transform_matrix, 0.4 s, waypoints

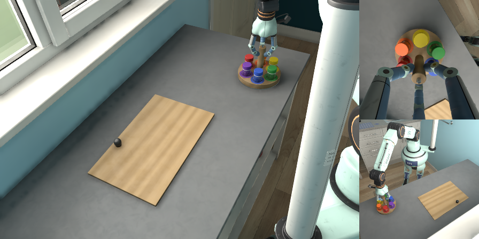R 615 -80 125, 2 -3 -100, -88 48 -3, 20, tips 0 -19 146, 17 9 146, -14 8 146. Base. Camera -308 482 854, 68 -16 -72, -29 -96 -6
matrix: -0.483 -0.876 0.019 0.615 -0.876 0.482 -0.031 -0.080 0.018 -0.032 -0.999 0.125; gripper: 0.020; thumb: 0.000 -0.019 0.146; index: 0.017 0.009 0.146; middle: -0.014 0.008 0.146
base: 0.000 0.000 0.000

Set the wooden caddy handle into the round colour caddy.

matrix: -0.483 -0.875 0.023 0.614 -0.876 0.482 -0.035 -0.080 0.019 -0.037 -0.999 0.107; gripper: 0.005; thumb: 0.000 -0.005 0.139; index: -0.002 -0.002 0.135; middle: 0.004 -0.002 0.135
